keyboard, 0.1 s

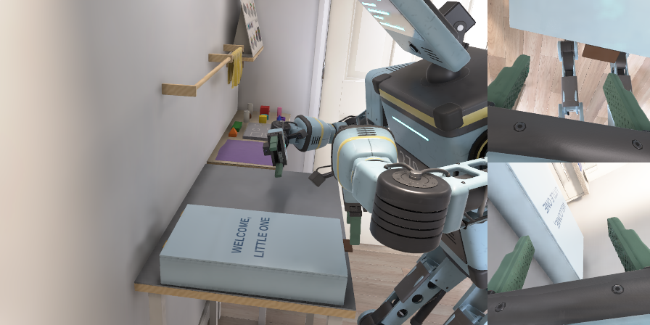R 114 482 1191, -12 10 -99, -23 -97 -7, 80. L 264 496 836, 10 99 -1, 15 -1 99, 80. Base. Camera 648, 1 38 92, 100 -4 0

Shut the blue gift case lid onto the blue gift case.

L> a4 r5 s14
